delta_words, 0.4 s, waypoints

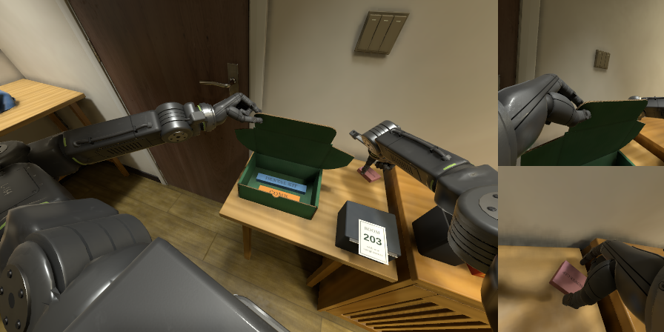R 433 475 428, 0 100 0, 92 0 38, 39, tips 13 4 105, 13 75 105, 5 37 62, -8 34 55, -18 33 49. L 26 250 398, 89 44 -9, -32 49 -81, 0, tips 13 -33 104, 14 -45 105, 5 -38 53, -9 -36 47, -18 -35 43. Base. Camera 508, 0 73 68, 100 0 0

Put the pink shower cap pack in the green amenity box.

R down 20 tipaway 0 close 1t500500500i500500500m500500500r500500499l500500500 L right 0 open 1t499492497i502509496m500500500r500501500l501501500 B500500500
